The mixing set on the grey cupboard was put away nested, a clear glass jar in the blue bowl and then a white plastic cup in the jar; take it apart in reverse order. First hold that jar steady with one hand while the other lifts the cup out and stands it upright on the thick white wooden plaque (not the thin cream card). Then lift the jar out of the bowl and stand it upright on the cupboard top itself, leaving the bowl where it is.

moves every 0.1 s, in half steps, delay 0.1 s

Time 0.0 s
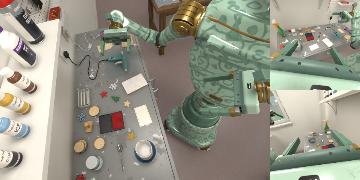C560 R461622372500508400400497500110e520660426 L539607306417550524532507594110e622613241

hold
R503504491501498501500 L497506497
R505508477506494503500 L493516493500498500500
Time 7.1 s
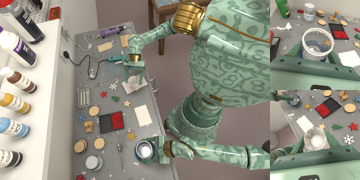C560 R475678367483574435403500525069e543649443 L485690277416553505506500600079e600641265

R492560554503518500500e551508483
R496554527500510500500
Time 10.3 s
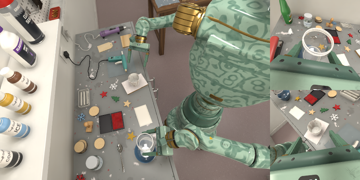C560 R481673398474574439408499538094e565640445 L488673284416554499499500600079e603641263

R507482518e507504493 L533524586501472501500
Re501500499 L529548573500476503500
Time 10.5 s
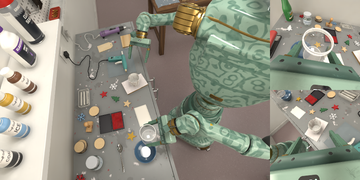C560 R482670401474574438408499538094e568640443 L491674293416554490489500599079e604648269

L519570544499486501500
L509578517
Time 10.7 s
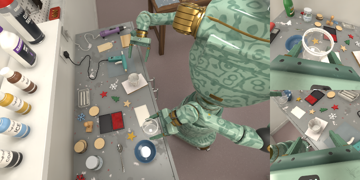C560 R482670401474574438408499538094e568640443 L493678299417553485482500598079e605655278

L503564503
L503542500
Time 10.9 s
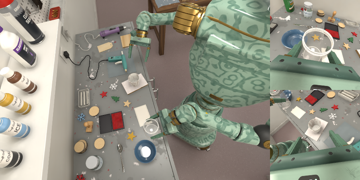C560 R482670401474574438408499538094e568640443 L494688301417553483480501598079e606658281

L501520501
R501500501
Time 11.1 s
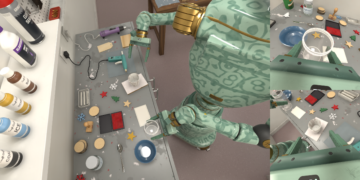C560 R482670401474574438408499538094e568640443 L494691301417553483480501598079e607659282

hold
hold
hold
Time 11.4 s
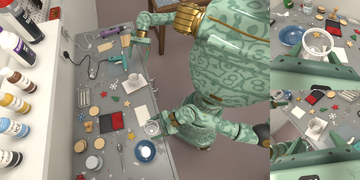C560 R482670401474574438408499538094e568640443 L494692301417553483480501598079e607659282

hold
L501496499
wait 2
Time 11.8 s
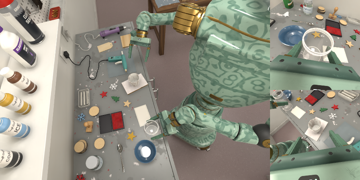C560 R482670401474574438408499538094e568640443 L494692301417553483480501598079e607659282

hold
L500502500
L500506500
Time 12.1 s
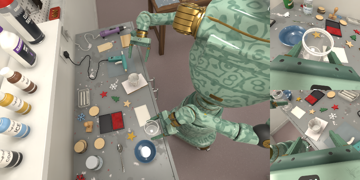C560 R482670401474574438408499538094e568640443 L495691301417553483480501598079e607659282

L501510501
L501510501
